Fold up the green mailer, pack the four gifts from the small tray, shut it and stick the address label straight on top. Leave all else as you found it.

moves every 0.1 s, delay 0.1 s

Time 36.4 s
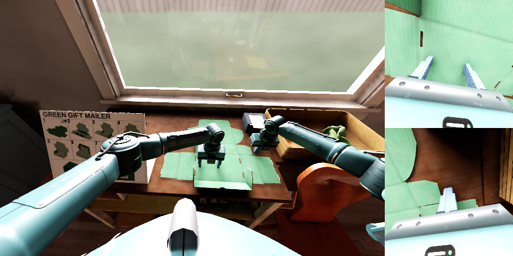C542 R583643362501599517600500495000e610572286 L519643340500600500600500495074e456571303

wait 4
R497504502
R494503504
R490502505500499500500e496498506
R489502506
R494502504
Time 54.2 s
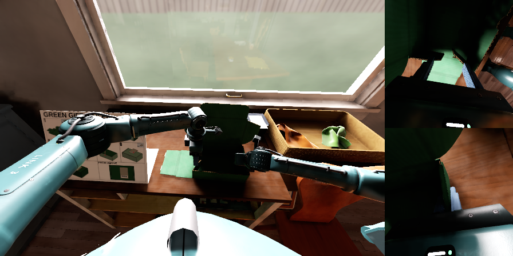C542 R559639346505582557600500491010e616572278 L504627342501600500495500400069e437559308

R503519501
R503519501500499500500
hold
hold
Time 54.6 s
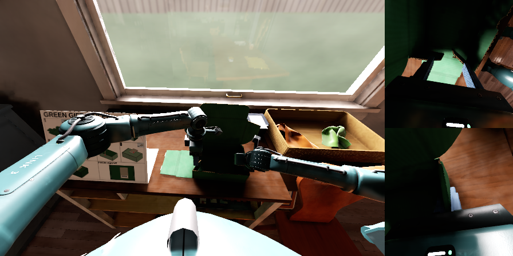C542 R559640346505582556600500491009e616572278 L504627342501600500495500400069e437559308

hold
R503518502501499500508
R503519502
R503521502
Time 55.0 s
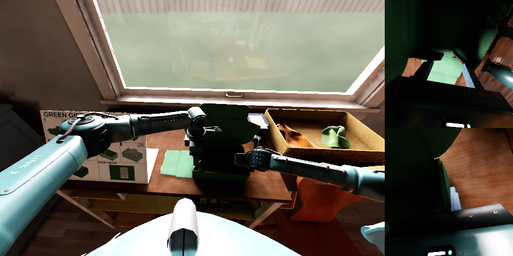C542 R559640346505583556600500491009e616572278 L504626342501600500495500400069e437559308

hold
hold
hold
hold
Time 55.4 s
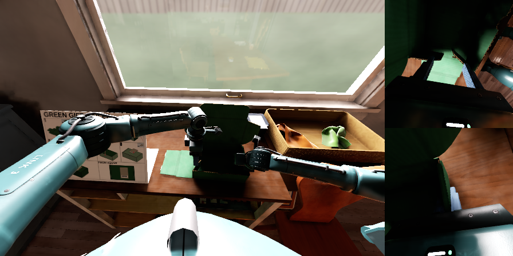C542 R559640346505583556600500491009e616572278 L504626342501600500495500400069e438559308

hold
hold
R503515502502499499490
R503510502
R502505503
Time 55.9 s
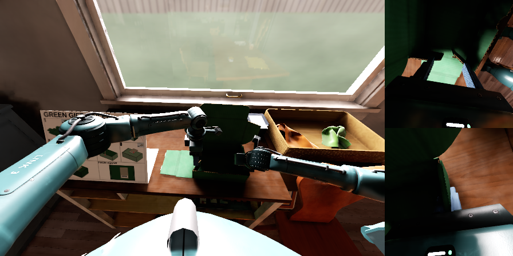C542 R559640346505583555600500491009e616572278 L504626341501600500495500400069e437559308

R502500503
R502495503
R502491503502499500517
R502492503
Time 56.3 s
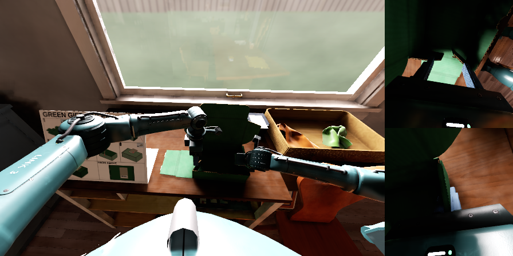C542 R559640345505583555600500491009e616572277 L503626341501600499495499400068e437559308

hold
R499501501501499500500
hold
hold
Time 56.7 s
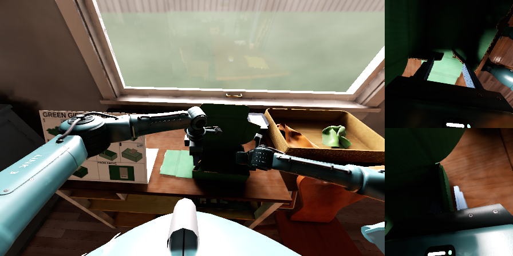C542 R559637345505582557600500492026e617571277 L503626341501600499495499400069e437559308

hold
hold
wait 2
R499505502e499499503
R499509501
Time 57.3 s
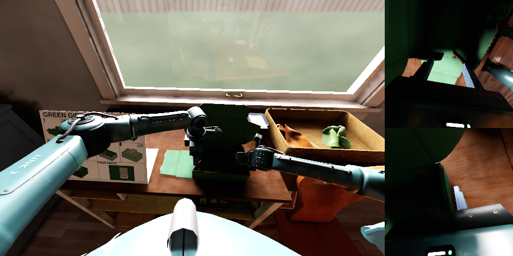C542 R559637345505582557600500492026e617571277 L503626341501600500495500400069e437559308

R499511501500501500500
R499511501
R499514501
R499516500499501500500
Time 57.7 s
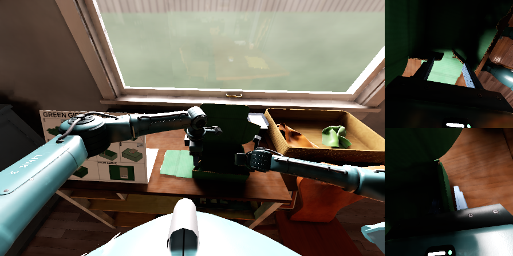C542 R559639346505582557600500491026e616572278 L503626341501600500495500400069e437559308

R500516500
hold
hold
hold
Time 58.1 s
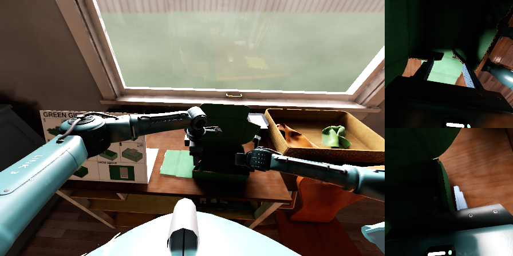C542 R559640346504583555600501491026e616572278 L503626341501600500495500400068e437559308

R500514502502501499474
hold
hold
hold
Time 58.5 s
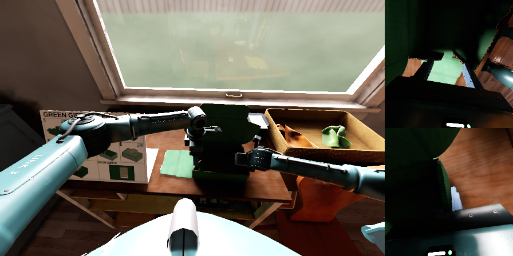C542 R558640346504583555600502491011e616571278 L503626341501600500495500400068e437559308

hold
hold
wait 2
R501511502 L498506502
R501508502 L499497502
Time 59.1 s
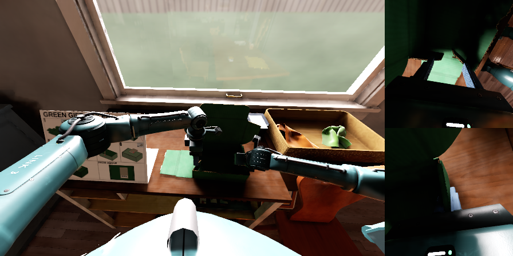C542 R559640346505583555600500491009e616572278 L503626341501600500495500400069e437559308

R501505502 L501488502
R502503502 L502482501501498500460
R507502502503500499500 L498487497500491500460
R514502501 L490496495500482500460
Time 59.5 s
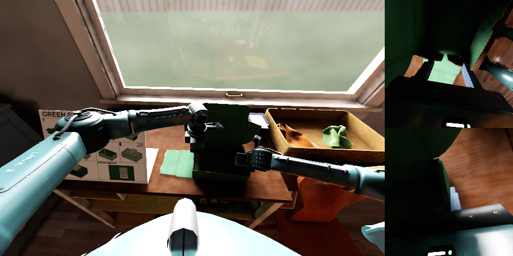C542 R559640345505583555600501490009e616571277 L504621340500600500497500400062e437557308

R518503499502499499500 L484500493500474500460
R520503498501498499500 L480501490500468500460e478500497
R519503498 L478502489500466500461e477500496
R519503498502498500500 L478502489500465500500e477502495
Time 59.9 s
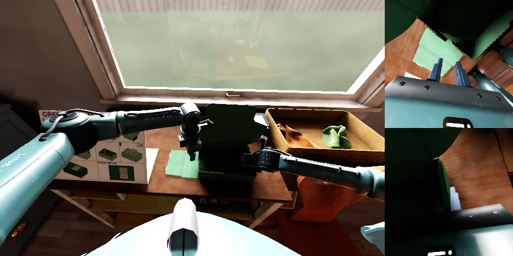C542 R566640344505583556600500491009e620569274 L496620337500600501537501407026e430557307

R519503498 L480504492499464500500e480505494
R520503498502498499500 L482507495499464500500e484507494
R519503499 L486511501500464501500e490508495
R520504499501498499500 L489516506500465501500e495510496
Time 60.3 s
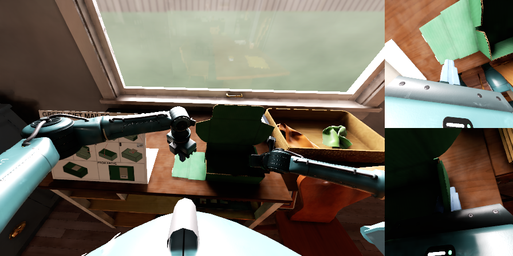C542 R573640343504583556600500493009e623565269 L488622334500600500579501438000e421559304

R520504498 L491518508500466500500e498512496
R520503498502498499500 L492517509500467500500e498510496
R519503498 L494514507500473500500
R517503499 L496511505500481500500
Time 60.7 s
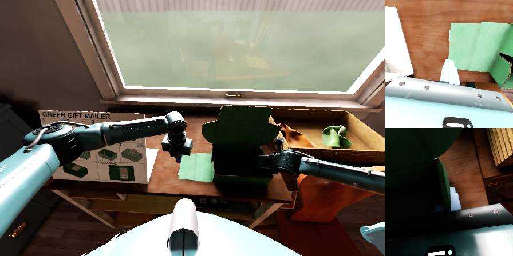C542 R580640342502583556600500495009e626562265 L484629337499600500599501483000e419563303

R512503500 L498506503500489500500
R505503500502499500500 L499502501
hold
hold
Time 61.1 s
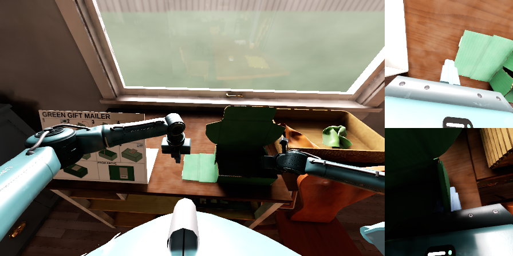C542 R583640342502583556600501495009e628560263 L483631338499600500600501497000e419565302

hold
hold
R502503500502499499500
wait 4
L501499499
hold
hold
